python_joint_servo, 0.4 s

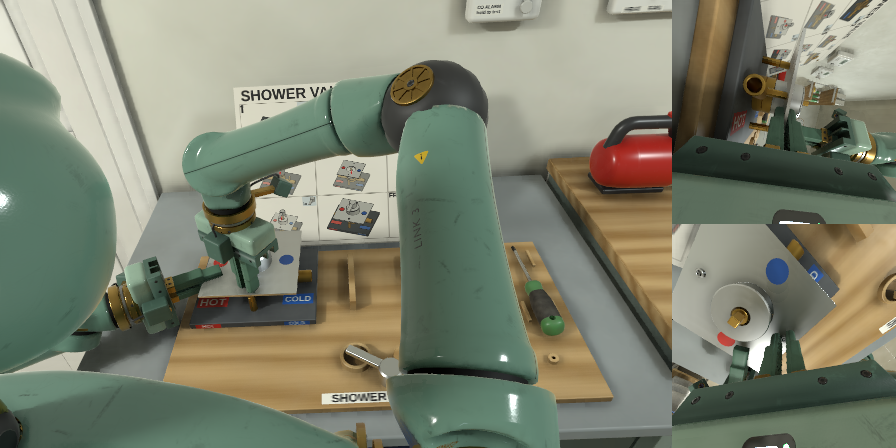R joints 127 8 -123 91 140 -76 125, 499 -26 90, 1 0 -100, -58 -82 0, 8. L joints 52 44 -66 105 -20 13 -22, 529 33 76, 42 -91 0, 0 0 100, 4. Torso joints 266. Base. Camera -15 -179 599, 78 2 -62, -1 -100 -5
right.servo_j([2.224, 0.145, -2.142, 1.585, 2.438, -1.319, 2.176])
right.gripper.move(0.008)
left.servo_j([0.908, 0.776, -1.152, 1.839, -0.341, 0.219, -0.384])
left.gripper.move(0.004)
torso.move(0.266)
base.move(0.000, 0.000, 0.000)

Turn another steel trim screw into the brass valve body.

right.servo_j([2.230, 0.147, -2.146, 1.596, 2.436, -1.317, 2.185])
right.gripper.move(0.022)
left.servo_j([0.917, 0.778, -1.160, 1.842, -0.339, 0.212, -0.376])
left.gripper.move(0.000)
